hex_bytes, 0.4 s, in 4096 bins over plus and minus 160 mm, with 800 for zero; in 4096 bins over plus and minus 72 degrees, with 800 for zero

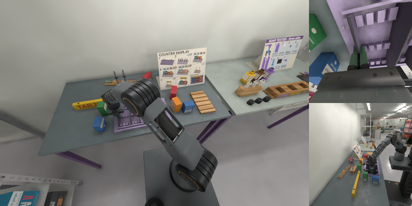R -250 660 406, 0 100 0, 98 0 21, 3. Base. Camera 710, 0 79 61, 100 0 0

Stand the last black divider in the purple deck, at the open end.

8017FC7EC800800800CE1800800800
